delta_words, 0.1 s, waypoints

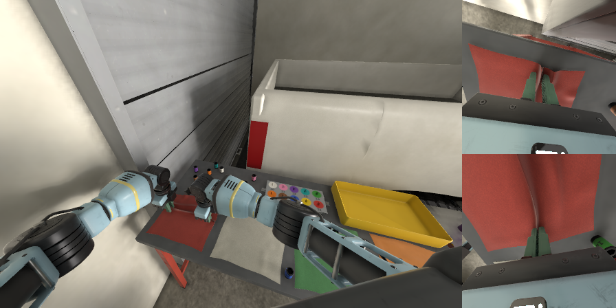R -99 626 370, 0 100 0, 27 0 96, 2. L -282 626 423, 0 100 -1, 27 1 96, 13. Base. Head -11 37. Camera 639, 0 60 80, 100 0 0

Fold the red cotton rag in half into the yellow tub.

R down 2 near 1 tipaway 0 close 2 L left 1 down 2 tipaway 0 open 1 B500500500
